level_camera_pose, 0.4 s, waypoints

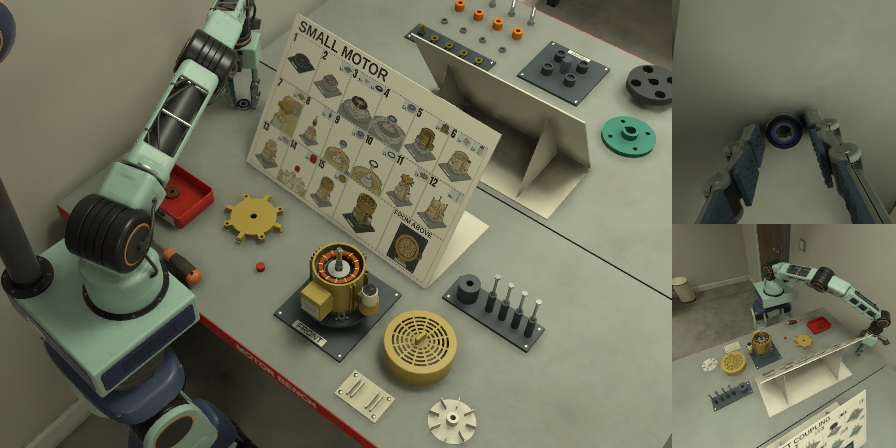R -208 1431 1511, 0 100 0, 99 0 -14, 40. Base. Camera 1458, 1 78 62, 100 -1 0
R448858628500600500599500486040 B500500500

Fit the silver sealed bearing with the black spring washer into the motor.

R448858628500600500587500549000
